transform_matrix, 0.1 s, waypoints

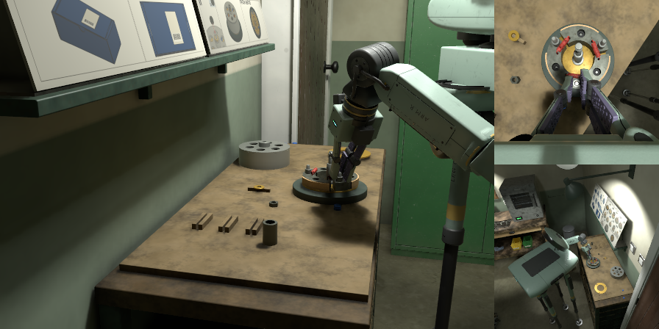R 501 -19 937, 0 -42 -91, -100 0 0, 12. Camera 997 931 1244, -29 -92 -27, -95 30 -1
matrix: 0.000 -1.000 0.002 0.501 -0.906 -0.001 -0.424 -0.019 0.424 -0.002 -0.906 0.937; gripper: 0.012

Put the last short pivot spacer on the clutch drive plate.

matrix: 0.000 -1.000 0.002 0.501 -0.906 -0.001 -0.423 -0.019 0.423 -0.002 -0.906 0.937; gripper: 0.022
